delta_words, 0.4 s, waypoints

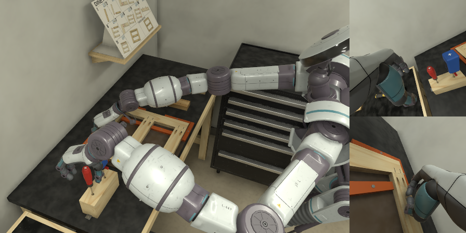R -346 1125 1139, -25 94 25, -91 -14 -40, 0, tips 21 46 132, 29 67 136, 9 56 78. L -272 820 624, -2 100 1, 97 2 -24, 70, tips 21 -12 153, 30 -103 155, 6 -103 154. Base. Camera 1154, 2 66 75, 100 -3 0

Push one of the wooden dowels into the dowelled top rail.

R left 2 down 19 away 2 tipaway 0t505516493i501485490m500500500 L left 3 down 2 away 1 tipaway 0 open 1t500499500i500501500m500500500 B500500500
